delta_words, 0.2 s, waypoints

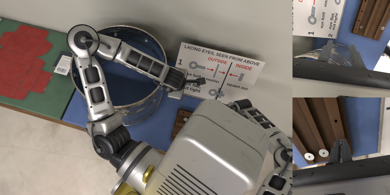R 394 1054 344, -3 100 3, 29 -2 96, 6. L 150 809 406, 29 91 29, -23 36 -90, 42. Base. Camera 1117, 1 91 41, 100 -1 0

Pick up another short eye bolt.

R left 2 up 28 away 1 tipaway 7 cw 3 tipleft 7 close 6 L right 0 B500500500
